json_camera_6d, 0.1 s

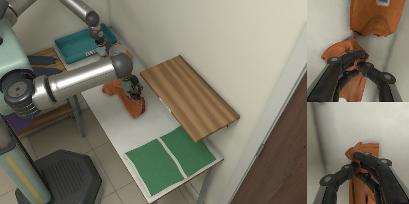R -88 -33 1596, 29 60 74, -82 56 -14, 0, tips 0 -8 144, 23 0 144, 0 10 148, -23 -2 145. L -245 -244 1741, 21 50 84, 82 -56 13, 2, tips 0 7 144, 23 4 144, 0 -13 147, -23 -2 145. Base. Camera 2130, 1 -62 -78
{"right": {"position": [-0.088, -0.033, 1.596], "rotation": [0.502, 0.566, -0.654, -0.816, 0.561, -0.142], "gripper": 0.000, "thumb": [0.000, -0.008, 0.144], "index": [0.023, 0.000, 0.144], "middle": [0.000, 0.010, 0.148], "ring": [-0.023, -0.002, 0.145]}, "left": {"position": [-0.245, -0.244, 1.741], "rotation": [-0.537, -0.658, 0.528, 0.816, -0.563, 0.127], "gripper": 0.002, "thumb": [0.000, 0.007, 0.144], "index": [0.023, 0.004, 0.144], "middle": [0.000, -0.013, 0.147], "ring": [-0.023, -0.002, 0.145]}, "base": [0.000, 0.000, 0.000]}

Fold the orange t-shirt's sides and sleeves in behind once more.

{"right": {"position": [-0.088, -0.030, 1.600], "rotation": [0.502, 0.565, -0.654, -0.816, 0.561, -0.141], "gripper": 0.000, "thumb": [0.000, 0.001, 0.139], "index": [0.023, -0.001, 0.144], "middle": [0.000, 0.001, 0.144], "ring": [-0.023, -0.004, 0.144]}, "left": {"position": [-0.244, -0.238, 1.748], "rotation": [-0.537, -0.658, 0.528, 0.816, -0.564, 0.126], "gripper": 0.000, "thumb": [0.000, -0.002, 0.140], "index": [0.023, 0.005, 0.144], "middle": [0.000, -0.006, 0.144], "ring": [-0.023, 0.001, 0.144]}, "base": [0.000, 0.000, 0.000]}
